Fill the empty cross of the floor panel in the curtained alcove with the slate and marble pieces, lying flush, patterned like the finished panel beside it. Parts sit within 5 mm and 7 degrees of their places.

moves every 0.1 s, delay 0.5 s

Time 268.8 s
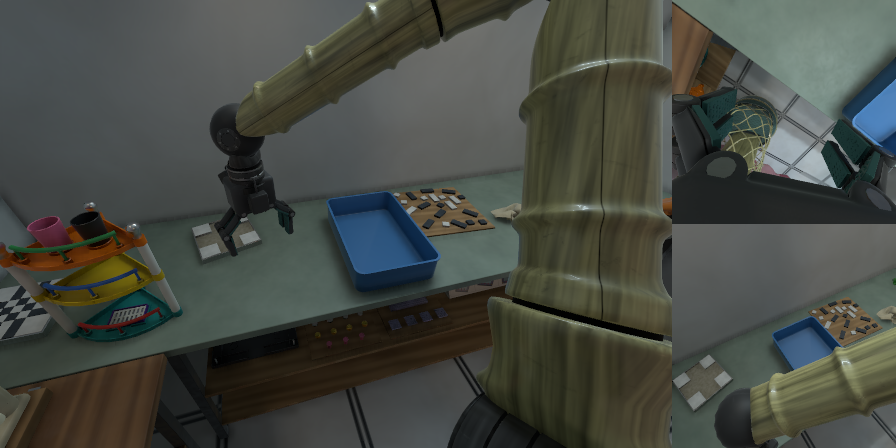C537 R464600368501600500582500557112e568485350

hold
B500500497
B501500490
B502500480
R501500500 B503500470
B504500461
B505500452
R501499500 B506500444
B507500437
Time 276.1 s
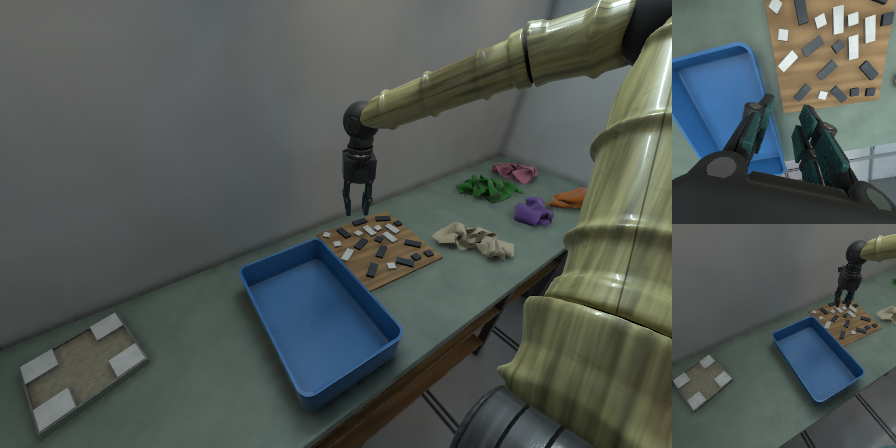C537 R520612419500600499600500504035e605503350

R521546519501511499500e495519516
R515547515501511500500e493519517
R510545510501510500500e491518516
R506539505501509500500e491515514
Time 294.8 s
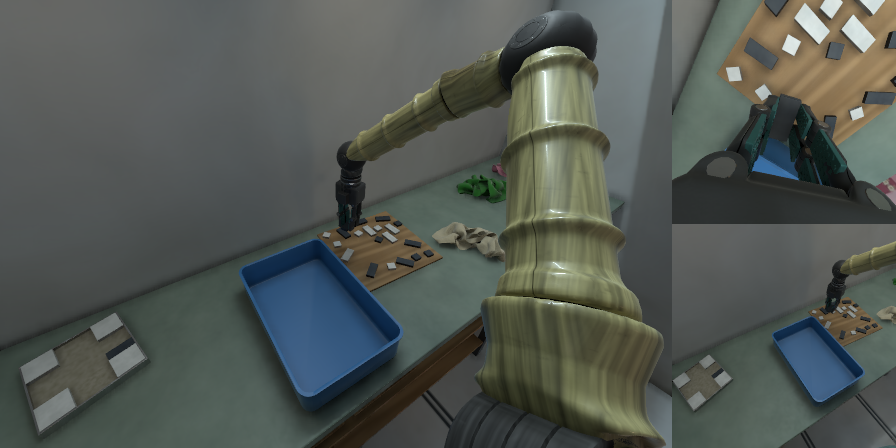C537 R510642441500600500581500442025e578514371

R452500472500501500500e464492499
R452500473
R452499473
R452499473499501501500e464495497
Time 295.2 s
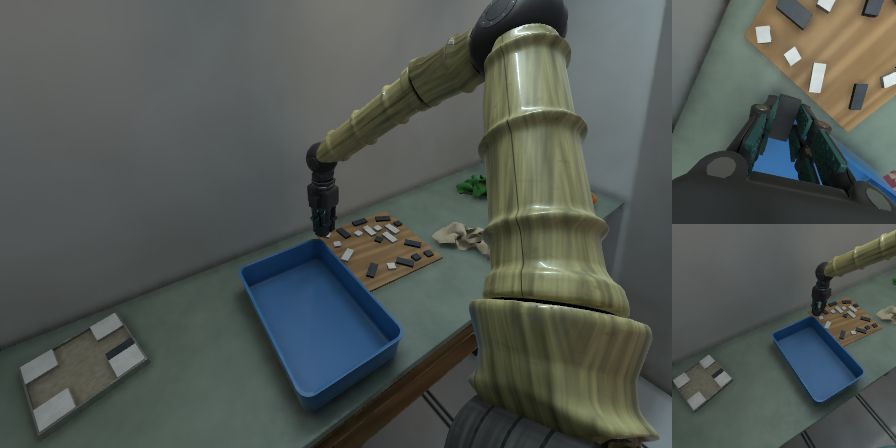C537 R492640431500600500581500441025e567509370

R452499472e465498497
R453500473e464498495
R452499473e462498493
R452499473500501500500e462499493
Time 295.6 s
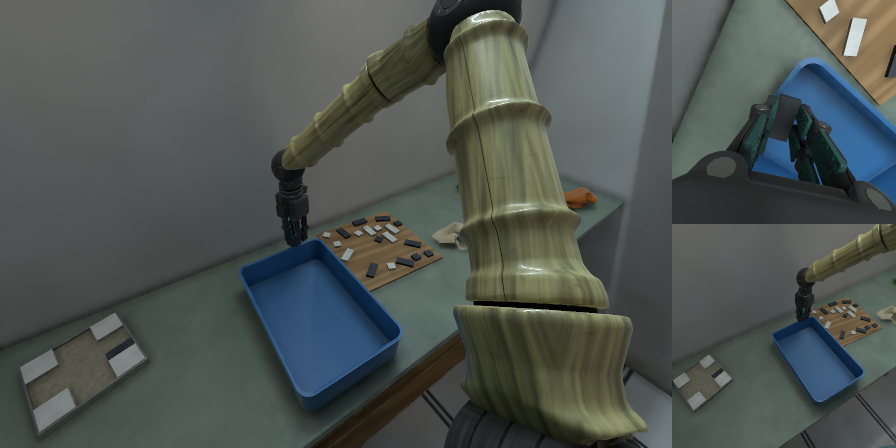C537 R469640418501600500580500440025e546504369

R452499473e462500492
R452500473500501501500e462501491
R453500473e462502490
R452500473e463503489
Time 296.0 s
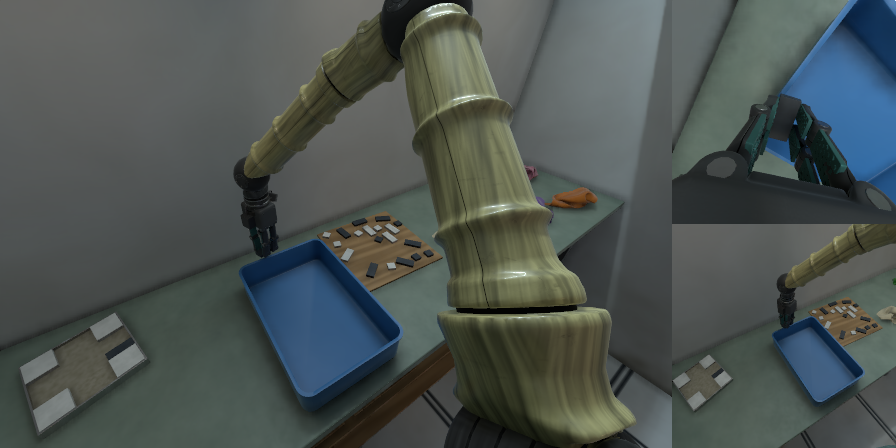C537 R448640406500600499580499440025e529503367

R452500473e463504488
R453501473500501500500e462506488
R453502473e463507487
R453503474e463509486
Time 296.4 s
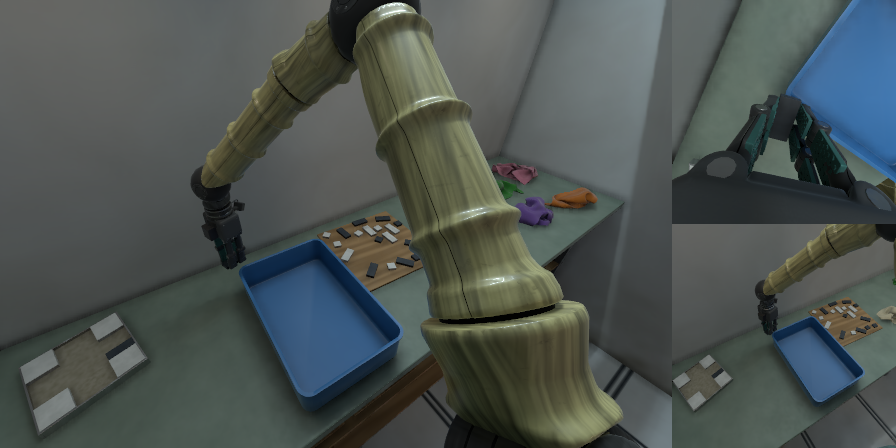C537 R430641395501600500579499439025e516503364

R452505473500501501500e463511486
R453506473e463513486
R453508473e463515485
R454511474e463518485
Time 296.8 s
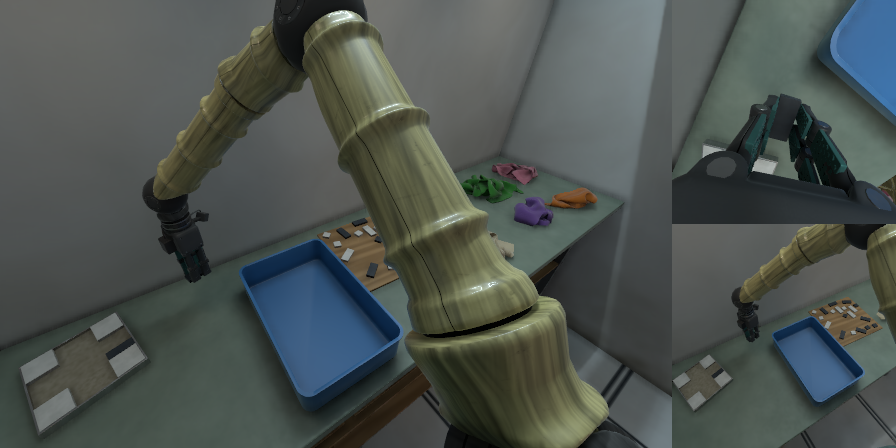C537 R409641384501600500578499438025e499505359

R455514475500501501500e463521485
R456518475e464524484
R460523477e466527486
R466528480e469529488
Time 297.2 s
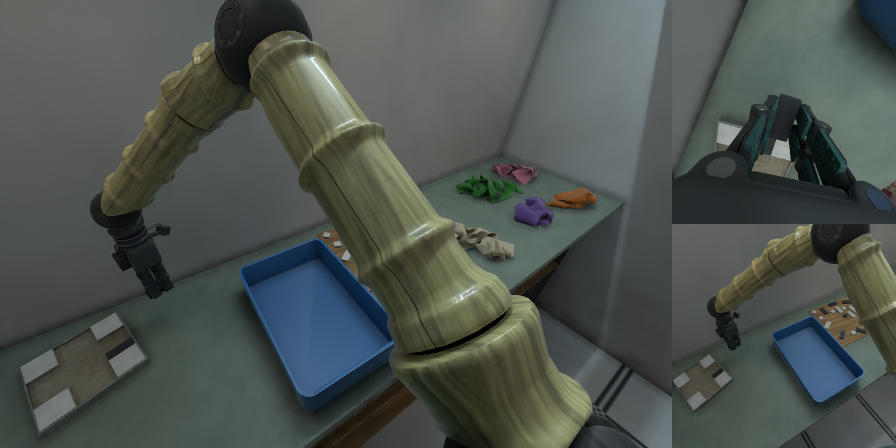C537 R386644371501600500578499437025e478512351

R476529487e476526492
R485527492500501501500e483522495
R493521497e490516499
R498515498e495510500
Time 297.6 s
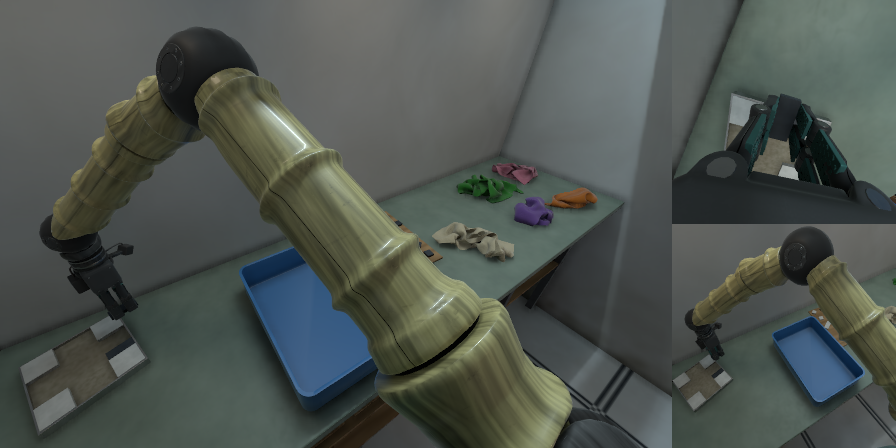C537 R367652360501600499577499436025e462523344

R500509500e498506501
R500505500e499503500
Re499501500
hold
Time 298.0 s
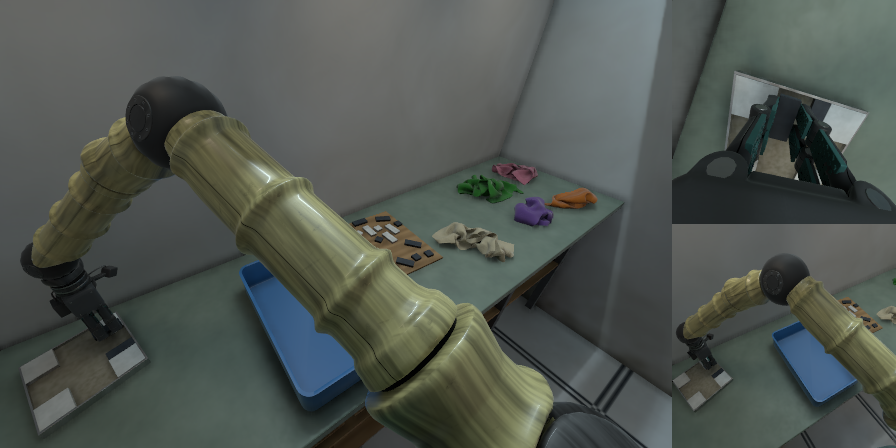C537 R359662356500600499577499436025e455531342

hold
hold
hold
hold
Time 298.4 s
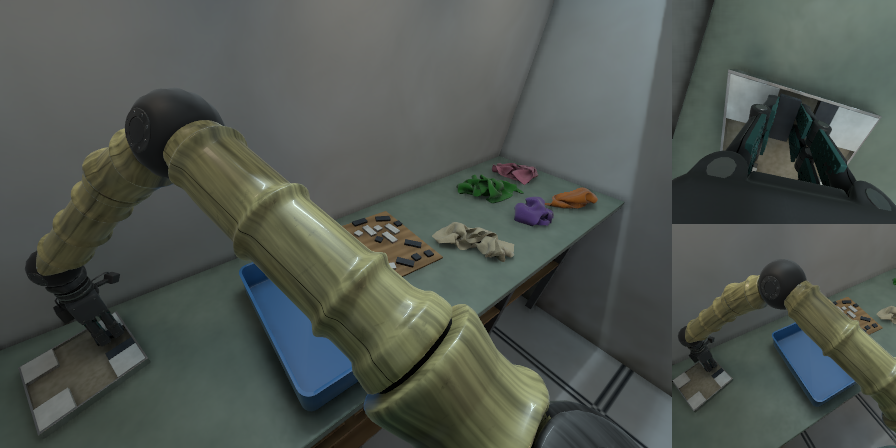C537 R359666356500600499577500436025e453534342

R501500500
R501500501
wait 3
R500501499
R500502500
R500503500
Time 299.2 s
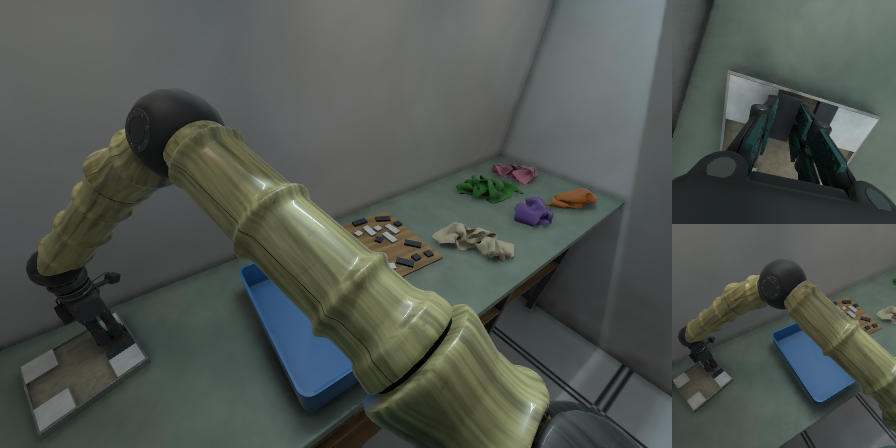C537 R359666356500600499577500436025e453534342

R500503500
R500502501
R500501502
R500501501
R500501500
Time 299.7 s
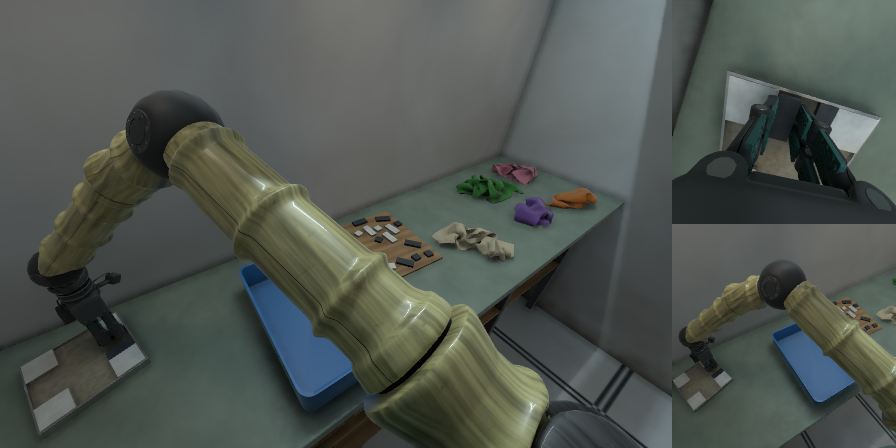C537 R359667356500600499577500436025e453535342

hold
hold
R500500500500500500510
hold
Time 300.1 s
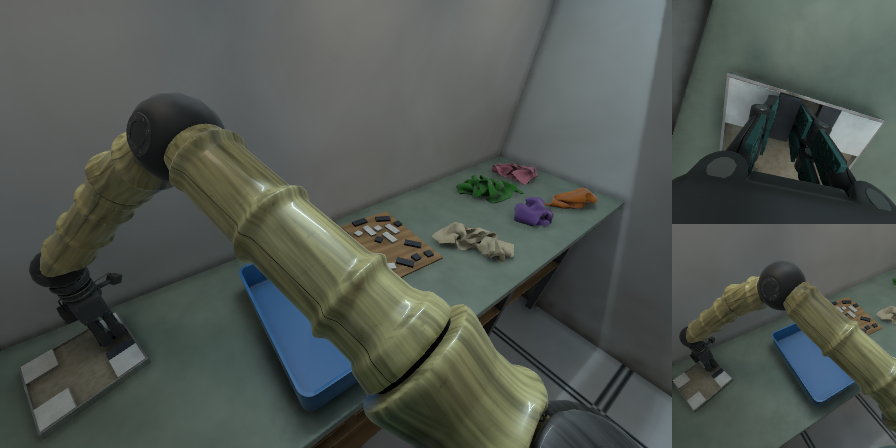C537 R359668357500600499577500436025e453536342

R500499499
R500497499
R500493500
R500489500
R501481501e505489500
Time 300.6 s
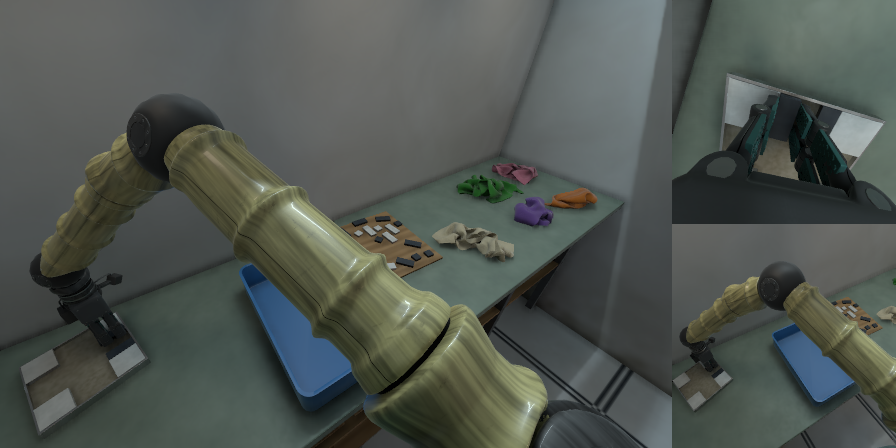C537 R359668357500600499577500436035e453536342

R503471502501499500500e510483502
R507463507
R513457511500498500500
R519456517
